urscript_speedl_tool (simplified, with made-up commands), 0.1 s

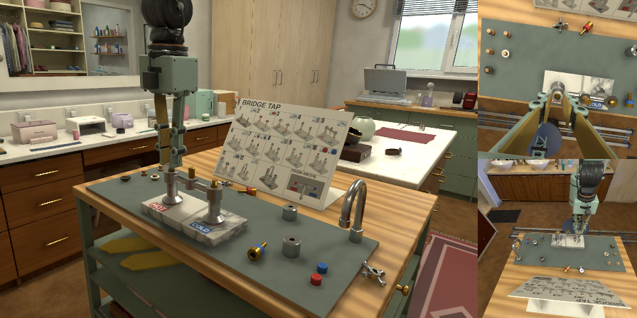R -162 236 749, 0 100 0, 78 0 -63, 25. Camera 1257, 1 30 95, 100 -4 0

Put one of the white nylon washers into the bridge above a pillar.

speedl(in_tool([0.000, 0.000, 0.028, 0.00, 0.00, 0.00]), a=5)
rq_move(232)
